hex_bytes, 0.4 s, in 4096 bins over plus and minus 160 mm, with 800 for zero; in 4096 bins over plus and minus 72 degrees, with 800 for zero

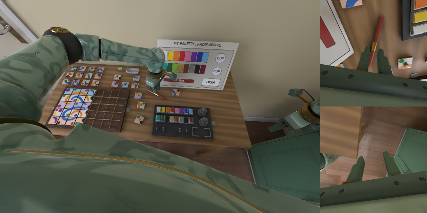R 492 476 156, 1 100 0, 93 -1 37, 44. L -20 535 388, 0 100 -1, -51 -1 -86, 18. Base. Camera 583, 0 88 47, 100 0 0

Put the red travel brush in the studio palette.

80080080080080080099B80680483D800800800D64800800800
